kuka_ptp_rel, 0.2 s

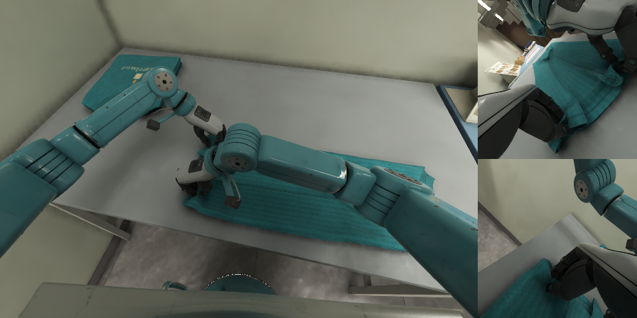R joints 60 8 -74 102 52 -66 -1, 374 122 19, 1 3 -100, 12 99 3, 8, tips 15 33 125, 22 56 126, 4 56 126. L joints 63 27 -54 76 88 -76 -65, 531 101 18, 5 -4 -100, 16 99 -3, 9, tips 15 -32 125, 21 -58 126, 5 -55 126. Torso joints 251. Base. Head 3 56. Camera 161 4 494, 56 3 -83, 5 -100 0

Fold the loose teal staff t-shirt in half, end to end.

R: PTP_REL {A1 -0.05, A2 0.39, A3 0.06, A4 0.44, A5 0.06, A6 -0.06, A7 0.01}
R: GRIP(0.0)
R: SET_thumb({thumb_x -0.1, thumb_y 2.8, thumb_z 0.3})
R: SET_index({index_x 0.3, index_y 4.3, index_z 0.2})
R: SET_middle({middle_x -0.1, middle_y -3.3, middle_z 0.3})
L: PTP_REL {A1 0.04, A2 -0.18, A3 -0.06, A4 0.11, A5 -0.13, A6 0.04, A7 0.29}
L: GRIP(0.0)
L: SET_thumb({thumb_x -0.1, thumb_y -2.5, thumb_z -0.6})
L: SET_index({index_x 0.0, index_y 4.4, index_z -0.4})
L: SET_middle({middle_x 0.0, middle_y 4.3, middle_z -0.7})
